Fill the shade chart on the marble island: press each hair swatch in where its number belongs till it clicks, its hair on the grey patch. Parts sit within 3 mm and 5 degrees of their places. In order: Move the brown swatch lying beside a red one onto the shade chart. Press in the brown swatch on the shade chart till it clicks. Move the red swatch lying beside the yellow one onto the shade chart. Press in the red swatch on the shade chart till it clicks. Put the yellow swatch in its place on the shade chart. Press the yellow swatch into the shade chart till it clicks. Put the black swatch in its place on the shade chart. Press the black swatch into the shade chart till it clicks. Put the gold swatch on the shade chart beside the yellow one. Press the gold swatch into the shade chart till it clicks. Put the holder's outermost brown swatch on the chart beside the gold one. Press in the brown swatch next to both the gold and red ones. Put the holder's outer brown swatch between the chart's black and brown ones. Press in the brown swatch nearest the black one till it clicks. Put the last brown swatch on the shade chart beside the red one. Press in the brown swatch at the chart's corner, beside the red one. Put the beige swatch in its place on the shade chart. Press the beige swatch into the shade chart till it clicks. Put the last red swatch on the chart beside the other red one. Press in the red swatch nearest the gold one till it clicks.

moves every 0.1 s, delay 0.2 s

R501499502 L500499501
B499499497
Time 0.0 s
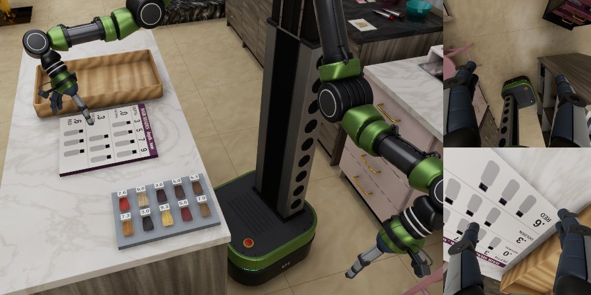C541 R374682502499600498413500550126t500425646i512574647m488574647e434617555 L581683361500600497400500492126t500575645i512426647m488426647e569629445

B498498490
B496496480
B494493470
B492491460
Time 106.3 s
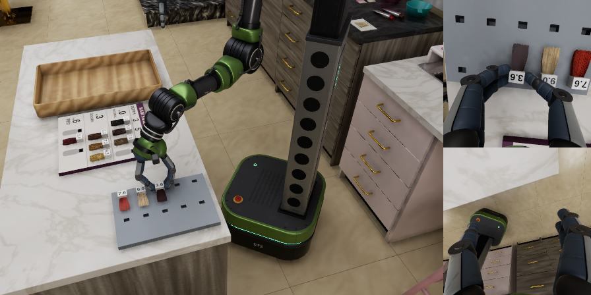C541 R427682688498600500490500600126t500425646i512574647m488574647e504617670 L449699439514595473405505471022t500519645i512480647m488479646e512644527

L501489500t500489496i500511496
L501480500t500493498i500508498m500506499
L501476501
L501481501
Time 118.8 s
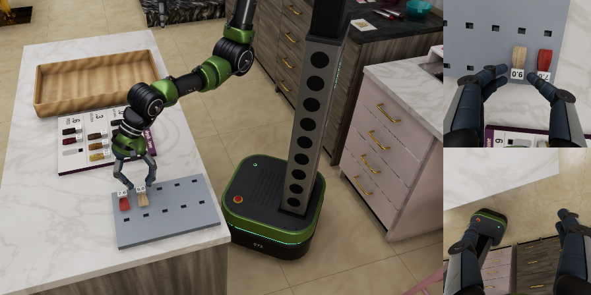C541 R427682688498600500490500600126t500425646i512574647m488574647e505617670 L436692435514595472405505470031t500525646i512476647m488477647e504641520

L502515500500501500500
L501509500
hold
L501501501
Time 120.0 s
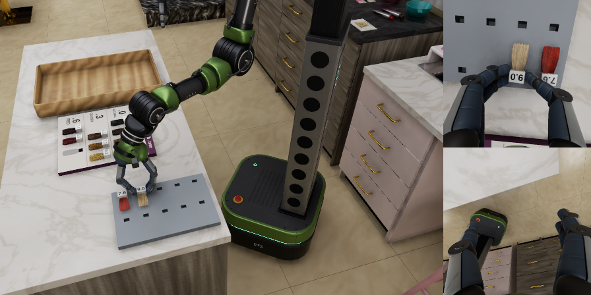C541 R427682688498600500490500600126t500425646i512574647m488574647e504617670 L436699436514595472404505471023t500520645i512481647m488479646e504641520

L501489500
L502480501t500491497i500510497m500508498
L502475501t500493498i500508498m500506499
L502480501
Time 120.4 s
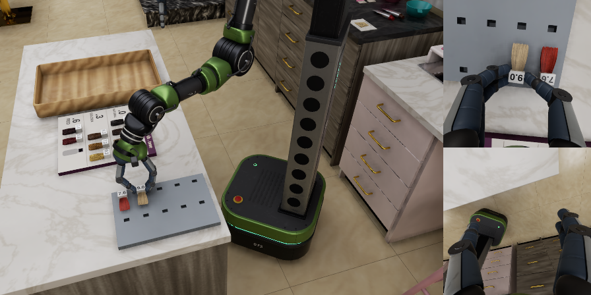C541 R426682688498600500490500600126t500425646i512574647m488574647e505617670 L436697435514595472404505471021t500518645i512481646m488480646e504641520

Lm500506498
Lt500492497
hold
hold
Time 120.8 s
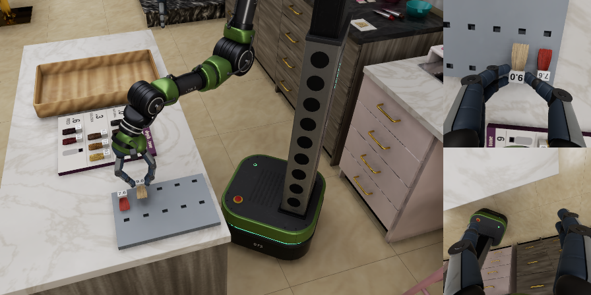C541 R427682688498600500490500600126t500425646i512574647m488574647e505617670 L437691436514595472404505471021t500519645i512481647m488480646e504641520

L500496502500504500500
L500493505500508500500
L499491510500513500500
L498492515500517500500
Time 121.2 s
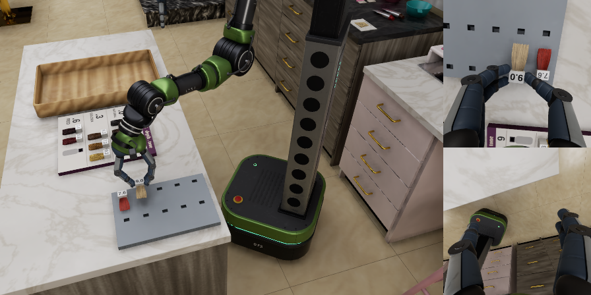C541 R427682688498600500490500600126t500425646i512574647m488574647e505617670 L436690436513595472404505474021t500519645i512481647m488480646e504641520

L496493518500520500500
L496495519500521500500
L496496520500522500500
L496497520500522500500
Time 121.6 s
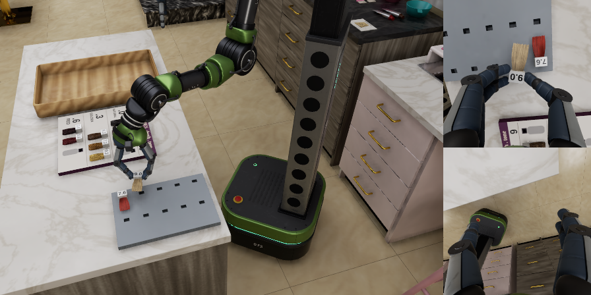C541 R427682688498600500490500600126t500425646i512574647m488574647e505617670 L435688441507595470400506494021t500519645i512481647m488480646e506642522

L495497520500522500500
L496498520501522500500
L496498520501522500500
L496498519500522500500
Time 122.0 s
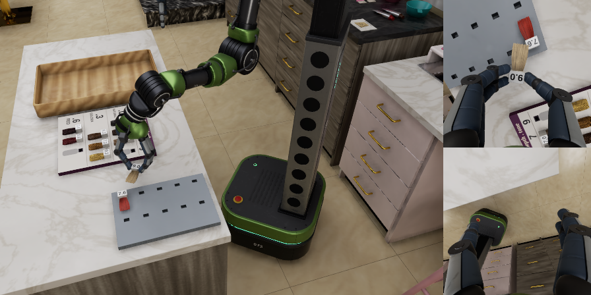C541 R427682688498600500490500600126t500425646i512574647m488574647e505617670 L433687448499595469402506521021t500519645i512481647m488480646e509643524

L496499520500521500500
L495499520500521500500
L496499520500522500500
L496499519500522499500
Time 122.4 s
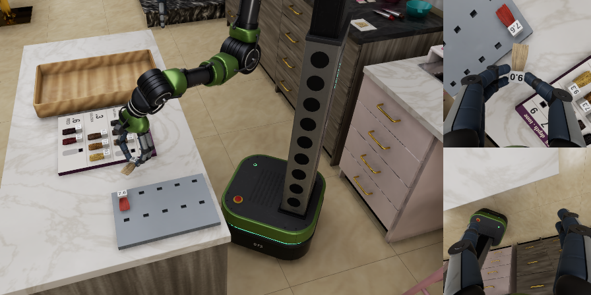C541 R427682688498600500490500600126t500425646i512574647m488574647e505617670 L431687455491595470412506546021t500519645i512481647m488480646e510643526

L496499519500522499500
L495499520500522500500
L496500520500522500500
L496500520501522500500
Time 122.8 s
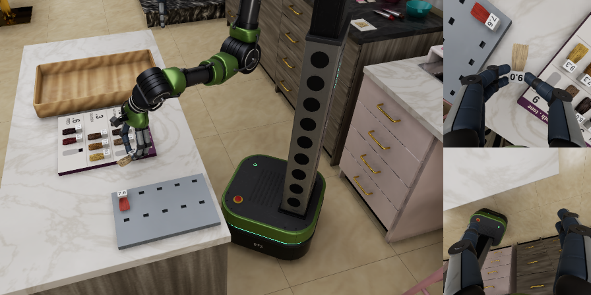C541 R427682688498600500490500600126t500425646i512574647m488574647e505617670 L429687462484595473427507568021t500519645i512481647m488480646e510643526

L496500519500521500500
L495500519500521500500
L496501518500520500500
L496501517500518500500
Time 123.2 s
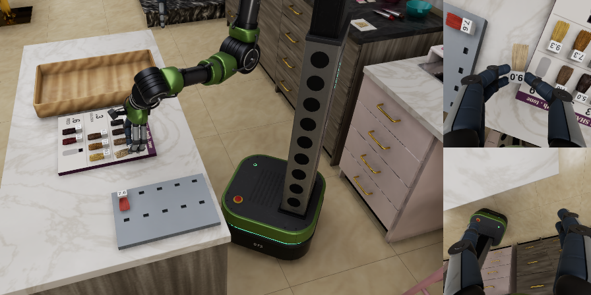C541 R427682688498600500490500600126t500425646i512574647m488574647e505617670 L426687469477595478448507585021t500519645i512481647m488480646e509643526

L495503520500512500500
L494505522
L496507519
L497507514
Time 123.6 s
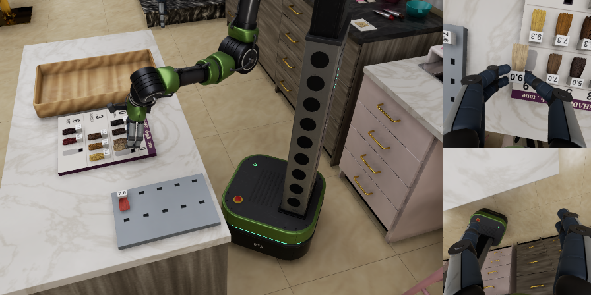C541 R427682688498600500490500600126t500425646i512574647m488574647e505617670 L424688476474595483466508594021t500519645i512481647m488480646e508643526

L499506507
L500505503
L501503500
L501502500
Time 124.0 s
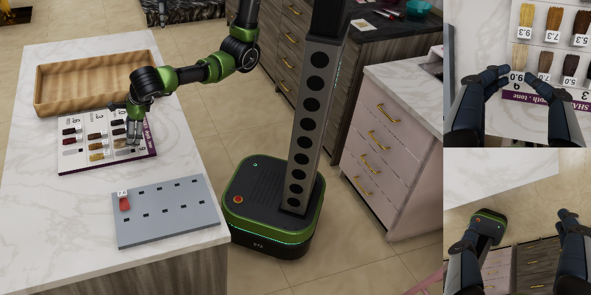C541 R427682688498600500490500600126t500425646i512574647m488574647e505617670 L423691480474595483466508594021t500519645i512481647m488480646e510643529

hold
Lt500493498i500509497
hold
hold
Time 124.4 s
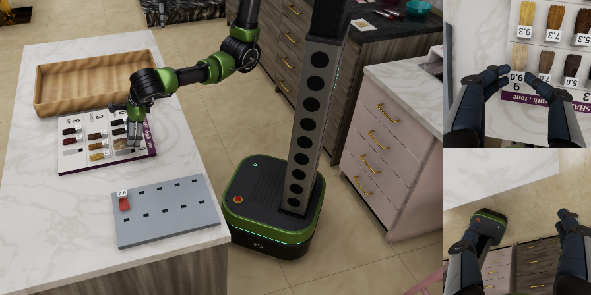C541 R427682688498600500490500600126t500425646i512574647m488574647e505617670 L423692480474595483466508594021t500519645i512481647m488480646e510644529

L501501500500501498500
L501504501500501496500
L501507501500501494500
L501509502499500494500
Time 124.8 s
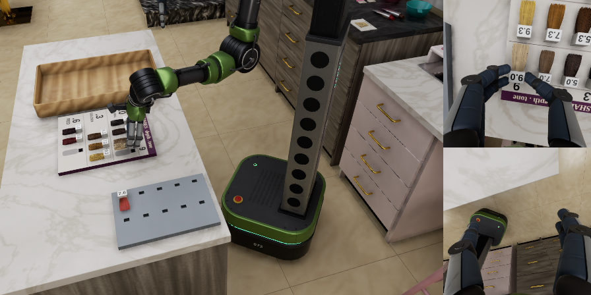C541 R427682688498600500490500600126t500425646i512574647m488574647e505617670 L423692480475595483467508594021t500519645i512481646m488480646e509643529

L501509501499500495500
L501508501
L501506501
L501505501
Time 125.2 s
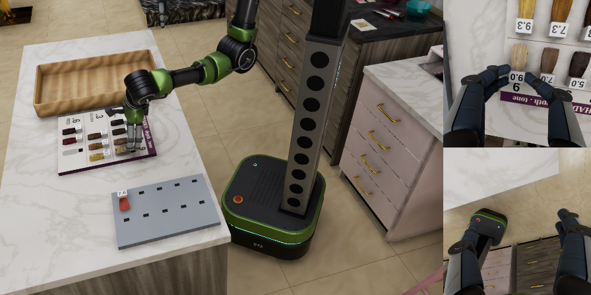C541 R427682688498600500490500600126t500425646i512574647m488574647e505617670 L423696481481597482468511594021t500519645i512481646m488480646e507643527

L501505500
L502506500
hold
L502502500
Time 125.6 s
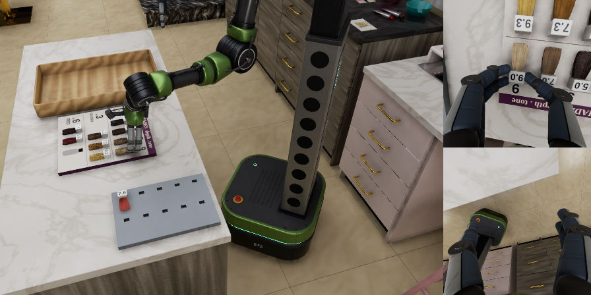C541 R427682688498600500490500600126t500425646i512574647m488574647e505617670 L423698481482597482468511594021t500519645i512481646m488480646e507643527

Lt500491497m500506498
Lt500490497i500510497m500507498
Lt500489496i500511496m500509497
L501499500t500488496
hold
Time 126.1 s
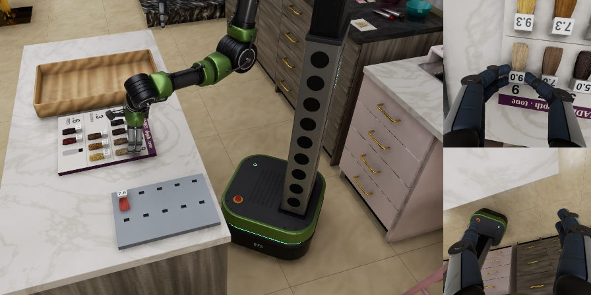C541 R427682688498600500490500600126t500425646i512574647m488574647e505617670 L423698481481597482468511594021t500519645i512481646m488481646e507643527

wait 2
Lt500490497i500509497m500508498
Lt500496499i500504499m500503499
Lt500501500i500499500m500499500
Lt500502500i500498500m500498500
Lt500503500i500497500m500497500
Lt500503500i500497500m500497500
Lm500498500
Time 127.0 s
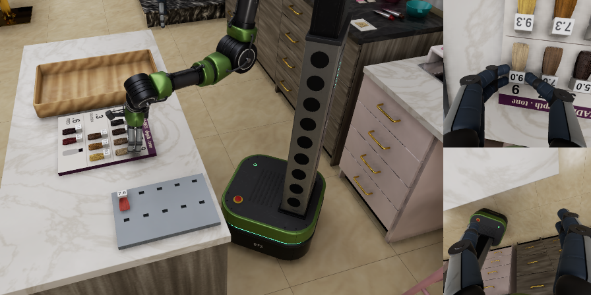C541 R427682688498600500490500600126t500425646i512574647m488574647e505617670 L423698481482597482468511594025t500521645i512479646m488479646e507643527

hold
Lt500502500
L501492500m500501500
L501483501
L498482504502501503500t500501500m500501500
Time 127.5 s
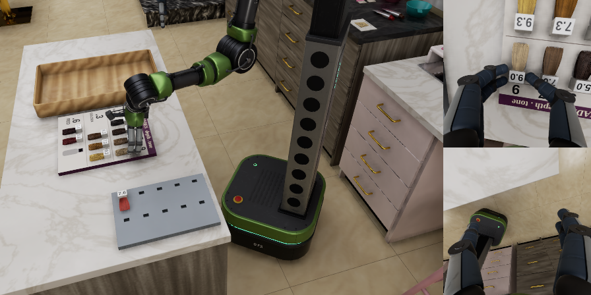C541 R427682688498600500490500600126t500425646i512574647m488574647e505617670 L423698481482597482468511594029t500523645i512477646m488477646e507643527

L494488509504502505500i500499500m500499500
L492495511506503507500
L491500512507504508500
L494504508505503506500
